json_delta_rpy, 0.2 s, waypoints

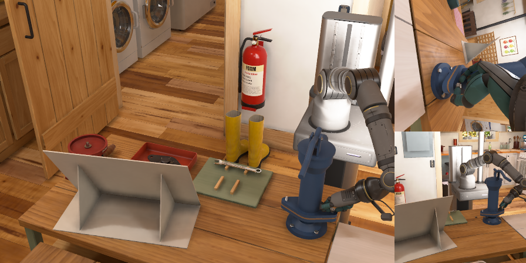R 503 98 77, -34 -34 -87, 49 -86 15, 9, tips 13 23 90, 15 52 90, 6 38 53. Base. Camera 1646 207 1035, -77 -36 -53, -41 91 -2

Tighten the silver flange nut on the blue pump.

{"arm": {"position": {"x": 0.4, "y": -0.2, "z": -0.2}, "rotation": {"roll": 7.3, "pitch": -3.4, "yaw": 32.8}, "grip": 0.13, "thumb": {"thumb_x": 0.4, "thumb_y": -0.8, "thumb_z": 0.4}, "index": {"index_x": 0.1, "index_y": -0.3, "index_z": 0.2}, "middle": {"middle_x": 0.0, "middle_y": 0.0, "middle_z": -0.1}}}
